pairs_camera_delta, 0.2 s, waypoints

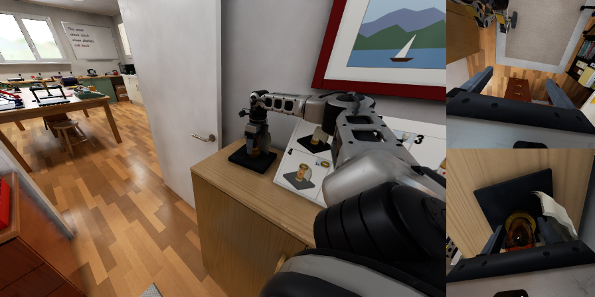R 137 -4 683, 0 86 50, 60 -40 69, 68. L -366 93 -179, 0 87 50, -70 36 -62, 110. Base. Head -46 30. Camera 400, 0 -87 -50

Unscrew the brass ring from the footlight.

R: rotation rx=+0.0 ry=+4.8 rz=+2.8 | L: position x=+0 y=+0 z=+0 | base forward=+0 left=+0 turn_left=+0.0
